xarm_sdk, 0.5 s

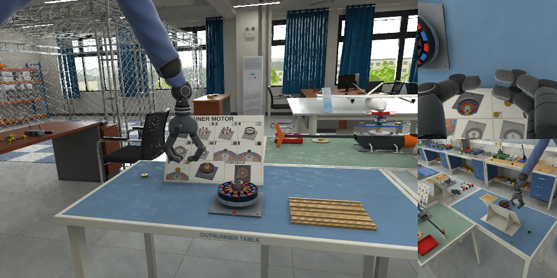R 206 -922 122, 1 2 -100, 59 81 2, 21, tips 0 -22 158, 15 21 160, -15 21 160. Base. Camera -763 -633 441, 90 -36 -23, -38 -92 -4
arm.set_servo_cartesian([206.4, -921.5, 121.6, 179.0, -0.3, 144.1])
arm.set_gripper_position(115)
arm.move_thumb(0.0, -22.4, 158.4)
arm.move_index(15.2, 20.6, 160.1)
arm.move_middle(-15.2, 20.7, 160.0)
base.move(0.0, 0.0, 0.0)

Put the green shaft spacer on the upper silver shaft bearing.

arm.set_servo_cartesian([304.8, -840.1, 121.4, 180.0, 0.0, 144.1])
arm.set_gripper_position(114)
arm.move_thumb(0.0, -22.5, 158.2)
arm.move_index(15.2, 20.5, 159.7)
arm.move_middle(-15.2, 20.7, 159.9)
base.move(0.0, -0.1, 0.0)
